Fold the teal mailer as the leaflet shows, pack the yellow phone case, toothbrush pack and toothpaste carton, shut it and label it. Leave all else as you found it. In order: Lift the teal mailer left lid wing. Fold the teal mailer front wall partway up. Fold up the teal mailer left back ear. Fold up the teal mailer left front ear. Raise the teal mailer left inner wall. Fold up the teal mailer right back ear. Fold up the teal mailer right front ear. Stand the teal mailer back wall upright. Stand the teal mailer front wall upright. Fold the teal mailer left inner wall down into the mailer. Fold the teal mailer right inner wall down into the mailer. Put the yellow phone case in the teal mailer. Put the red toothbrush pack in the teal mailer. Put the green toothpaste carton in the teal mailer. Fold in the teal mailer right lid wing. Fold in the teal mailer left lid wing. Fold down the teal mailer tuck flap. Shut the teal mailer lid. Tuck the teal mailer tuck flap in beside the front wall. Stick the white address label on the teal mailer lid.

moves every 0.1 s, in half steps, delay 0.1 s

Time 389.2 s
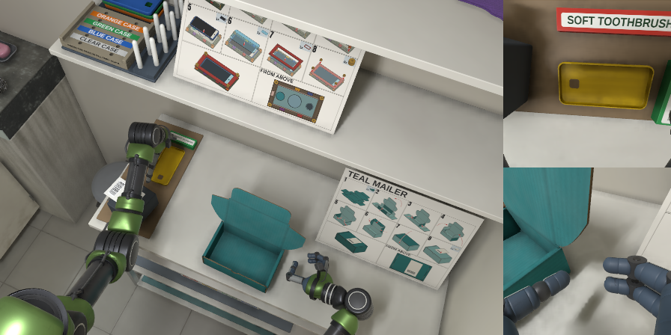C560 R551831357470547583594500534033t500474629i512524630m488525630e527812253 L434831446495600496539506592126t500597631i512404632m488404632e419786347

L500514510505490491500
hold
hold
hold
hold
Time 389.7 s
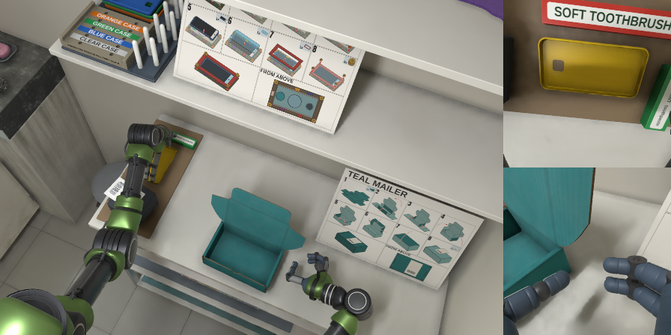C560 R551831357470547583594500534033t500474629i512524630m488525630e527812253 L434833448499600498535503594126t500597631i512404632m488404632e418786347

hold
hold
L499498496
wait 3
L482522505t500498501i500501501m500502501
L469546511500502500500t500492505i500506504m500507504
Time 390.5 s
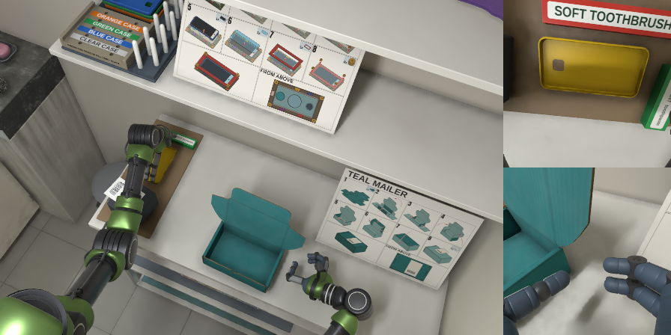C560 R551831357470547583594500534033t500474629i512524630m488525630e527812253 L434833448499600498535503594126t500597631i512404632m488404633e418786347

L466564513t500497502i500502502m500502502
R498498498 L473566510t500490506i500509505m500508505
L484556504t500502499i500500499m500499499
L492542501
L498522498
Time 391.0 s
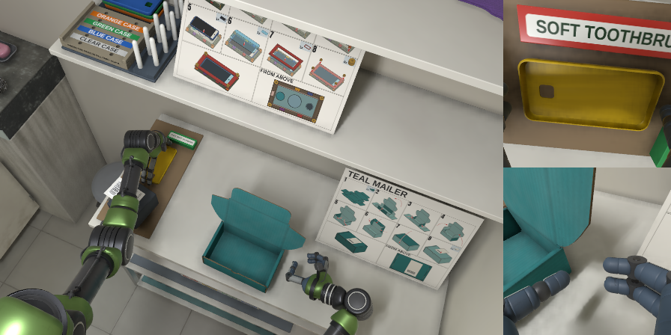C560 R551831357470547583594500534033t500474629i512524630m488525630e527812252 L429846450499600497536503593126t500592634i512409635m488409635e416784349

hold
hold
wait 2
L500500498t500496503i500506504m500505504
hold
L500500498i500505504
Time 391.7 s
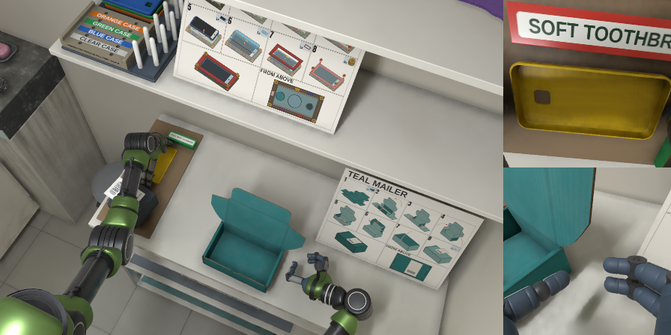C560 R551831357470547583594500534033t500474629i512524630m488525630e527812252 L429848450499600498536503593126t500593634i512409636m488409636e416784349

Lt500493505i500504503m500506504
Li500504503m500506504
Lt500493505i500505503m500506504
Lt500497502i500502501m500501500
Lt500494503m500503501
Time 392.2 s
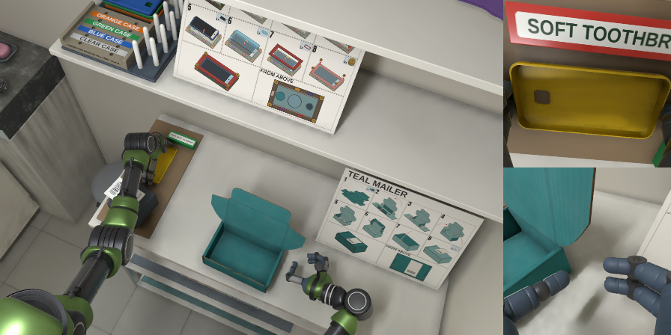C560 R551831357470547583594500534033t500474629i512524630m488525630e527812252 L429847451499600498536502593126t500590636i512414639m488415639e416784349

Lt500492504i500503501m500504502
hold
L499500496
L499494496i500503502m500505502
L501478494
L507460491498502500500
L525438480498512502500
L545424463499524504500
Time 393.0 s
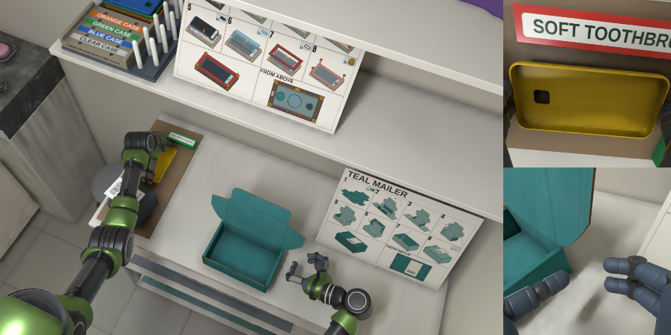C560 R551831357470547583594500534033t500474629i512524630m488525630e527812252 L429844450499600498536502593126t500588637i512414639m488414639e416785348

L566412440503534506500
L575404420505540505500
L576404404510544502500
L573406392516544500500t500495503i500505502m500506503
L565414381519546495500
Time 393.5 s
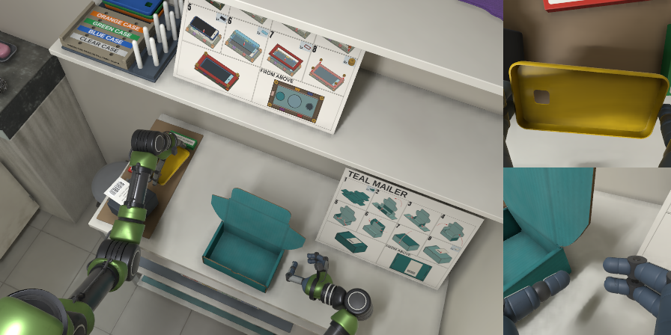C560 R551831357470547583594500534033t500474629i512524630m488525630e527812252 L443825436496600503559500580126t500588637i512414639m488414639e421795336

L558418374523546490500
L553426367522550485500
L550432363522554483500
L554446360518560483500
L560460362516562485500
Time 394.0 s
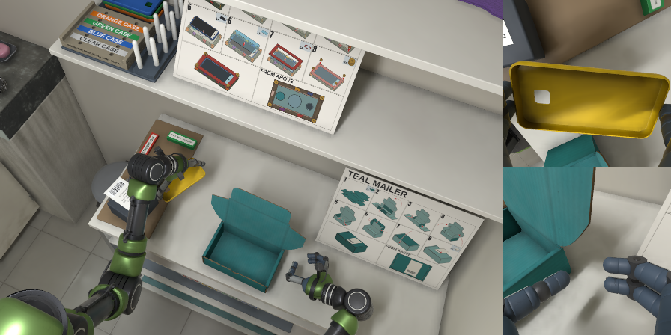C560 R551831357470547583594500534033t500474629i512524630m488525630e527812253 L456809409508598520583482553126t500589637i512415639m488415639e420806317

L570480364508566489500
L582500370503566493500
L593522381496568503500
L603540391493566509500
L611558406489562518500
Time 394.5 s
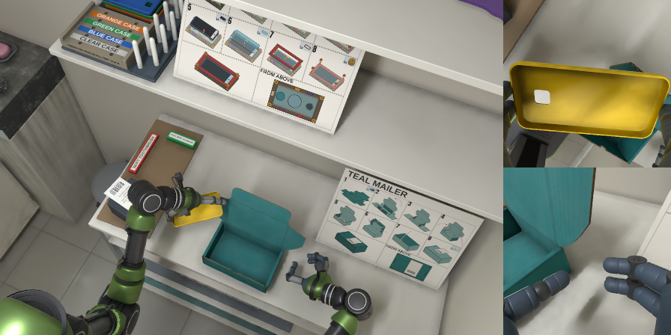C560 R551831357470547583594500534033t500474629i512524630m488525630e527812253 L473807382521596517597477508126t500589637i512415639m488415639e421810306

L615570418487558524500
L614574426488554528500
L611574431488552530500
L594562439492544527500
L573548450493534523500
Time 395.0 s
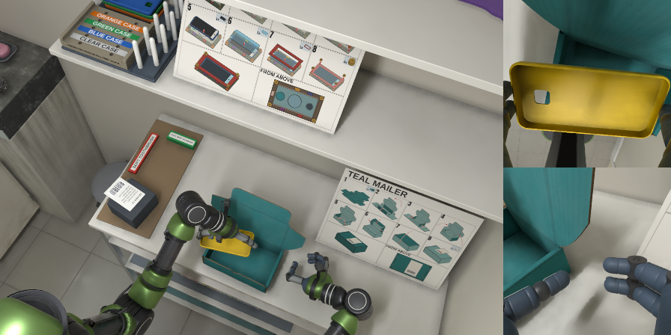C560 R551831357470547583594500534033t500474629i512524630m488525630e527812253 L497822365506600503595495468126t500589637i512415639m488415639e433808308

L544530467496520515500
L520514483499510506500
Lt500496502m500507503
hold
hold
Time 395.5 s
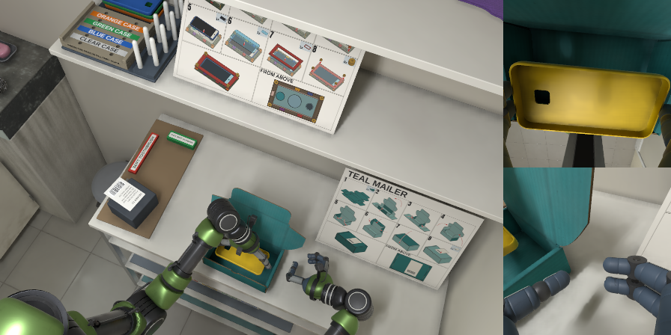C560 R551831357470547583594500534033t500474629i512524630m488525630e527812253 L505828360497600501590503457126t500589637i512415639m488415640e437806308

hold
L498498500
Li500503502m500505503
hold
L498498500
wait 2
L498524500
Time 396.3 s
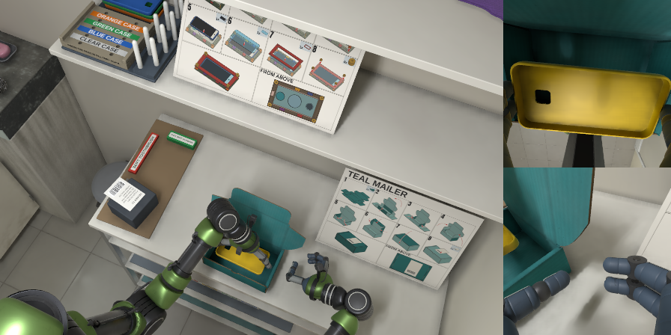C560 R551831357470547583594500534033t500474629i512524630m488525630e527812253 L505827360498600501590502457126t500589636i512415640m488416640e437806309

L498550500
L496572499
L496578499
L496574499
L496566501
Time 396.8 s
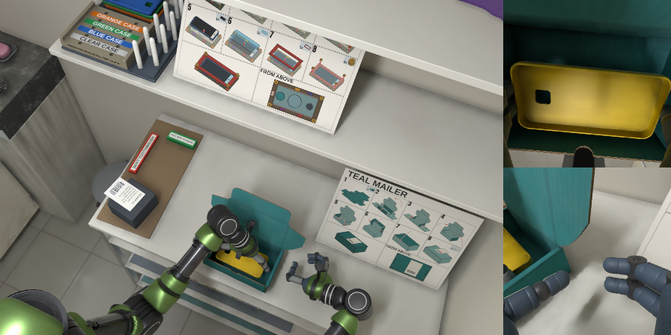C560 R551831357470547583594500534033t500474629i512524630m488525630e527812253 L504841360498600500590502457126t500589636i512415640m488416640e434808306

L498552498
L498538498
hold
Lt500494503
hold
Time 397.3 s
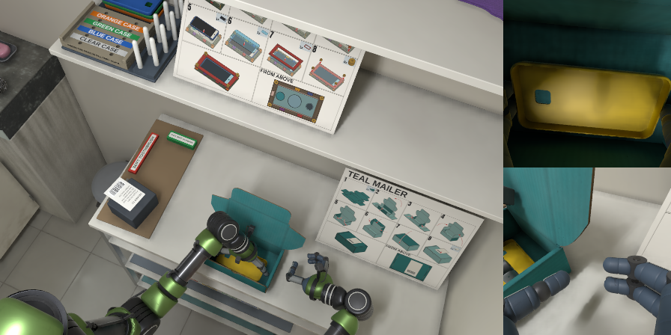C560 R551831357470547583594500534033t500474629i512524630m488525630e527812253 L504849360498600501590502457126t500589636i512415640m488416640e433809304

hold
Lt500497502i500501501m500502501
L498496500t500501500i500501500m500501500
L498482498t500502499i500499499m500499499
L500464498t500503498i500497498m500497498
L500432498t500502498
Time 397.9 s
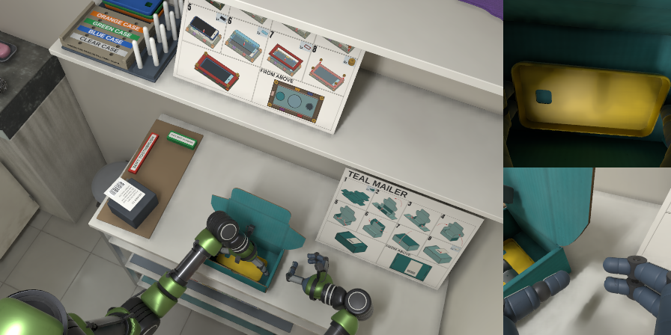C560 R551831357470547583594500534033t500474629i512524630m488525630e527812253 L504846360498600501590502457126t500591635i512414639m488415639e433809305

L500406498t500501499i500496497m500495497
L498390500i500497497m500496497
L498396498
L498426498i500498499
L498462498
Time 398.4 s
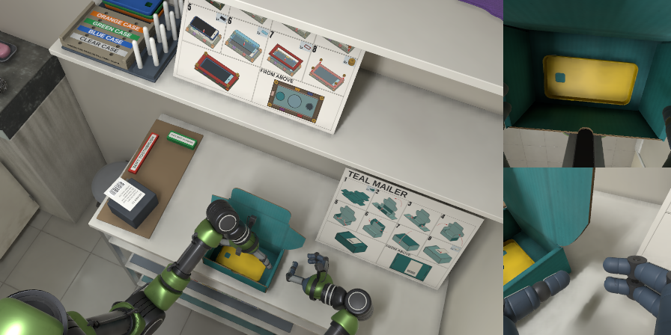C560 R551831357470547583594500534033t500474629i512524630m488525630e527812253 L504827360498600501590502457126t500592634i512410636m488410636e437806309

hold
hold
hold
B500501499
B500505491
B501514477
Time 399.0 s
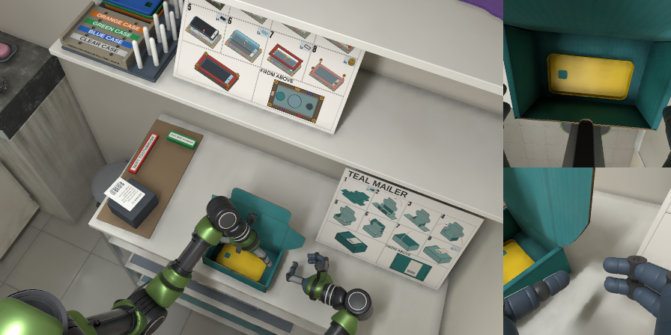C560 R551831357470547583594500534033t500474629i512524630m488525630e526812252 L505825360498600501590502457126t500592634i512409636m488409636e437806310

B502525461
B502534448
B503539439
B503542434
B504542433
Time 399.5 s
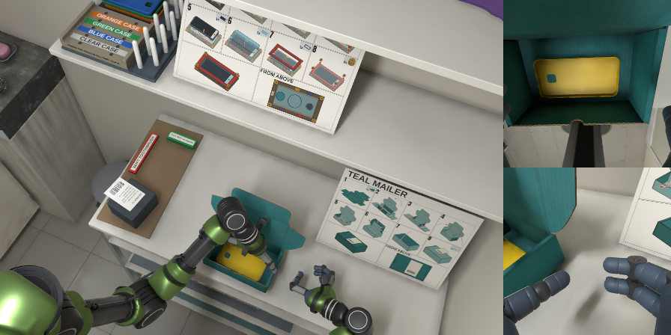C560 R556831345486547587599500516033t500474629i512524630m488525630e511812246 L511825357498600501581502441126t500592634i512409636m488409636e436806321

B504539436
B503534445
B502526457
B501517471
B500507487
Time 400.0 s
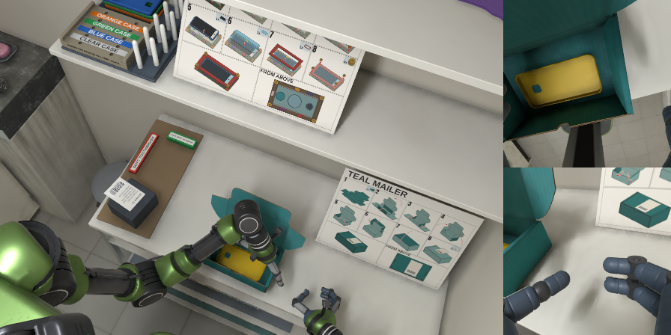C560 R560831331504547588600500495033t500474629i512524630m488525630e497812244 L518825352498600501567502426126t500592634i512409636m488409636e437806331

hold
hold
hold
hold
hold
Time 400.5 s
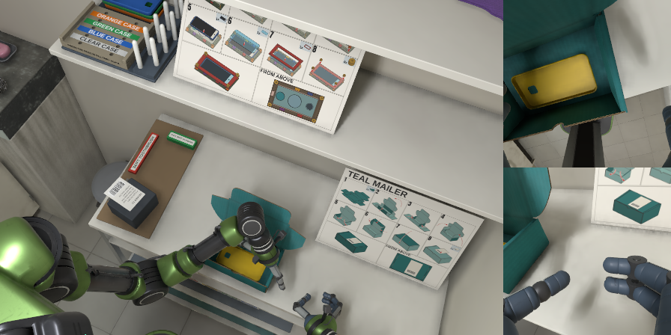C560 R561831329505547588600500494033t500474629i512524630m488525630e497812243 L519825351498600502566502425126t500592634i512409636m488409636e437806331

L485476519504498489500t500496503i500504503m500503502
L475452536509498476500t500488508i500512508m500511508
L456420557517498463500t500488508i500513508m500511508
L442400569523498454500t500488508i500512508m500511508
L428388576529500449500t500489505i500511505m500513506
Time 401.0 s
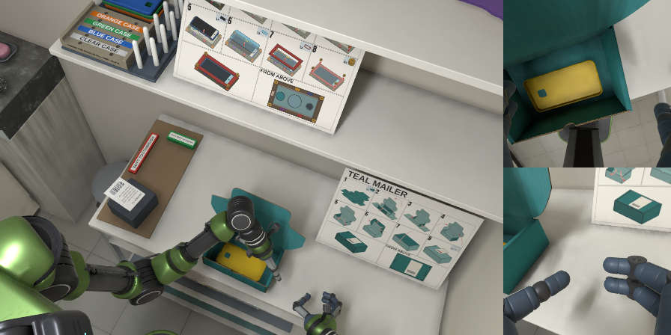C560 R561831330505547588600500494033t500474629i512524630m488525630e497812244 L515816358513599508567497426126t500582642i512420643m488418642e431808332

L423386578535504450500t500488503i500511503m500514504
L421386583543510453500t500489501i500512501m500513501
L422390587550514456500t500488500i500512500m500512500
L427396596559522459500t500489500i500512500m500511500
L433404605567530464500t500489500i500512500m500512500
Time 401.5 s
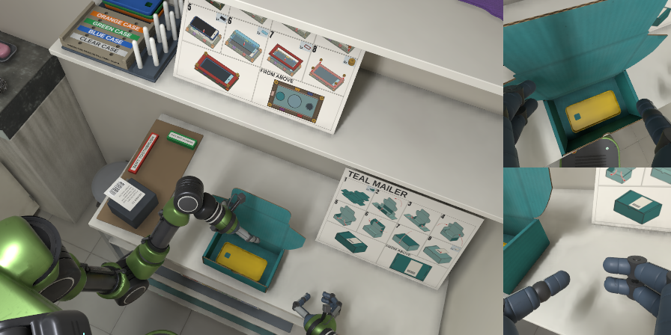C560 R560831330505547588600500494033t500474629i512524630m488525630e497812244 L500792376548582533560496420108t500564646i512438647m488438647e419811333

L441414616574536469500t500489500i500512500m500512500
L446426625579540474500t500489500i500512500m500511500
L449440631580544480500t500489500i500512500m500512500
L449452633580544484500t500489500i500512500m500512500
L447468629579542490500t500489500i500512500m500512500
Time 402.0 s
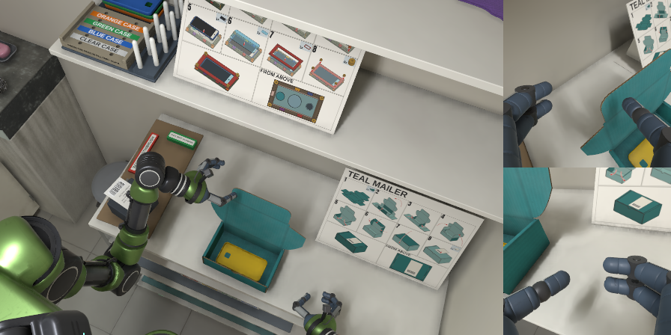C560 R560831330505547588600500494033t500474629i512524630m488525630e497812244 L488775403574545550538533414074t500547646i512456647m488455647e414810343

L442482628578540494500t500488500i500512500m500512500
L436504627575536503500t500496500i500501500m500501500
L430524628572532509500t500496499i500503499m500504499
L427550622570524524500t500496500i500504500m500504500
L426570614566518539500t500497500i500502500m500502500
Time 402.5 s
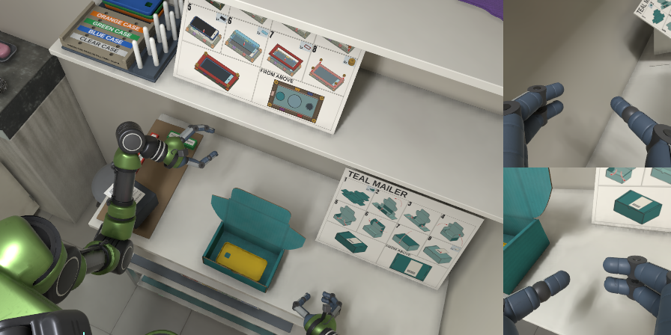C560 R560831330505547588600500494033t500474629i512524630m488525630e497812244 L476774431588518544516575436052t500536645i512466646m488466646e409806354

L426586602563516555500t500494499i500504500m500504500
L427594594559516570500t500499500i500501500m500501500
L425596580552522579500t500496499i500504499m500504499
L420592571543530586500t500499500i500501500m500501500
L414586558532538588500t500500501
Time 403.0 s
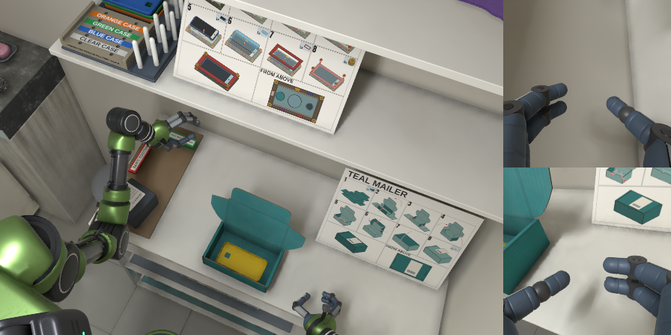C560 R560831330505547588600500494033t500474629i512524630m488525630e497812244 L460793453583537542471593476043t500530645i512470646m488470646e407802362

L408582546522546590500t500501501
L400580533509552588500
L392580522499554587500
L387582513491554588500
L385584505485552587500
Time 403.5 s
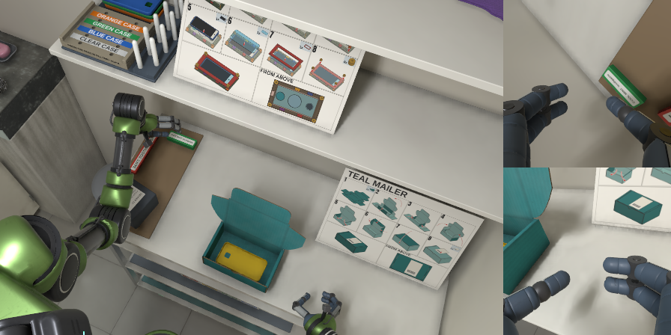C560 R560831330505547588600500494033t500474629i512524630m488525630e497812244 L438813461558579521419558506044t500531646i512470646m488470646e409795372

L391580498485546585500
L400570495488540579500
L422552494492532566500
L444536492494524552500
L469520495497516533500
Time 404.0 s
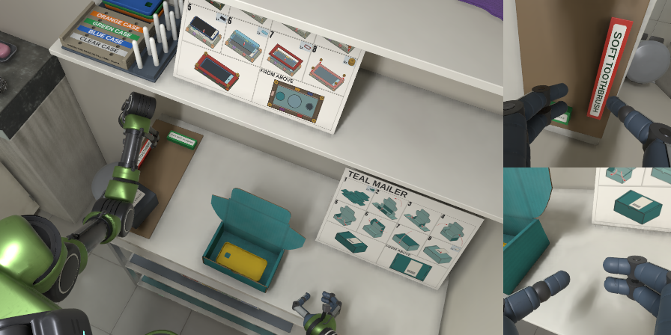C560 R560831330505547588600500494033t500474629i512524630m488525630e497812244 L416829461510599501405509531044t500531646i512470646m488470646e411794373

L485508496
hold
hold
hold
hold
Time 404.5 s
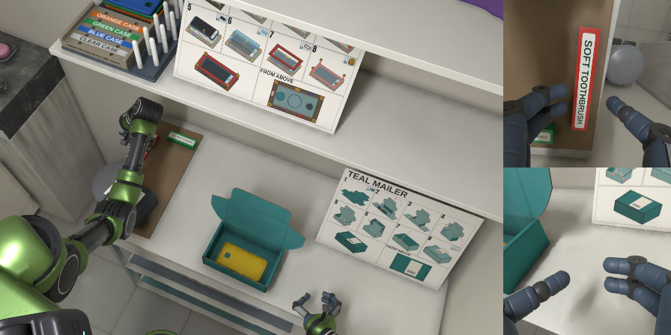C560 R560831330505547588600500494033t500474629i512524630m488525630e497812244 L413831461499600500406500535044t500531646i512470646m488470646e412794372

hold
L501498496
L503498495
hold
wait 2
L502526502500502500500
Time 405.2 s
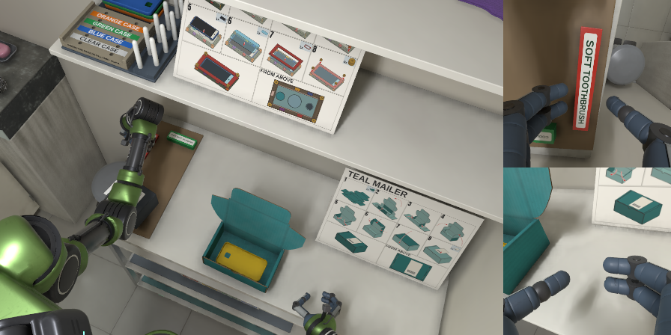C560 R560831330505547588600500494033t500474629i512524630m488525630e497812244 L413831460499600500406500535044t500531646i512470646m488470646e412794372

L507554505500504500500
L507570505
L505566503
L502554500
L502538498
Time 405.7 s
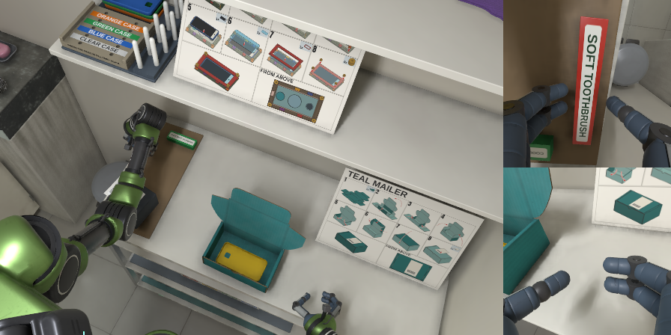C560 R560831330505547588600500494033t500474629i512524630m488525630e497812244 L414842462499600499407500537044t500531646i512470646m488470646e413795371

L500522498
hold
hold
hold
hold
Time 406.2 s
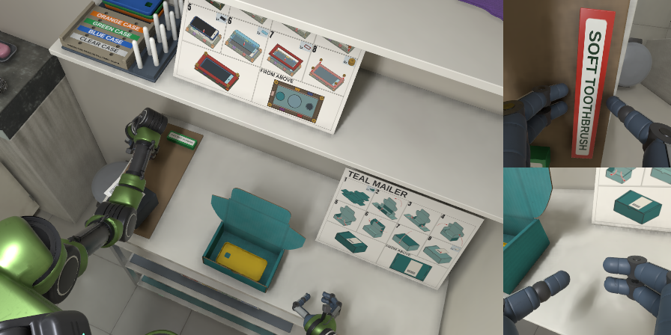C560 R560831330505547588600500494033t500474629i512524630m488525630e497812244 L414845462500600500407500537043t500531646i512470646m488470646e412795371

Lt500494500i500504501m500504501
hold
Lt500499499
Lt500499499i500506500m500505500
Lm500506500
Li500506500
Li500506500m500506500
